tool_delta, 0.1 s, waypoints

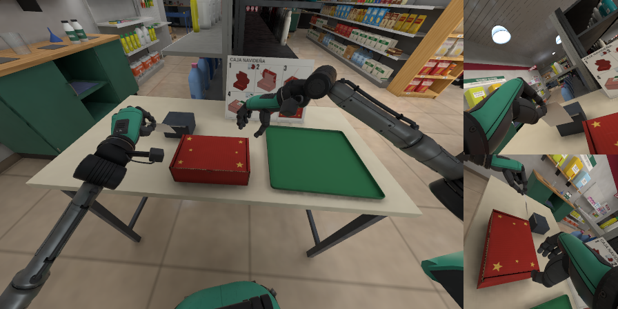R 64 290 396, -15 98 11, -81 -18 56, 40, tips 15 20 124, 21 75 125, 4 74 125, -12 75 122, -28 77 109. L -238 281 406, 5 60 80, 14 79 -60, 0, tips 15 -41 124, 17 -51 125, 6 -45 63, -10 -43 56, -22 -42 51. Base. Camera 1265, 2 71 70, 100 -3 0

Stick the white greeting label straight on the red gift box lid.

R499499500500500501501t500500500i500500500m500500500r500499500l500501500 L522514485495500501500t503487496i503513495m500500500r500500500l501500500 B500499500
